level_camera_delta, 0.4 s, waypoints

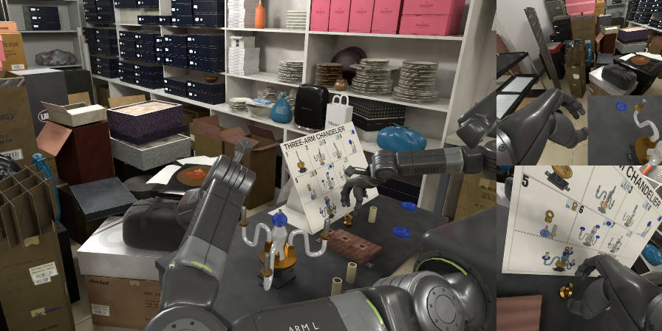R 357 593 1145, -7 100 -1, -26 -1 97, 45, tips 15 17 124, 24 77 125, 6 77 125, -10 41 65, -22 40 59. L -78 415 724, 21 86 46, 91 0 -41, 24, tips 15 -28 124, 24 -66 125, 6 -66 125, -10 -40 66, -22 -39 60. Base. Camera 666, 0 36 93, 100 -1 0

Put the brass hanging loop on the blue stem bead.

R497542498499499500499t500500500i500500501m500500500r500500500l500500499 L500500500500500500501t500500500i500500500m500500500r500500500l500500500
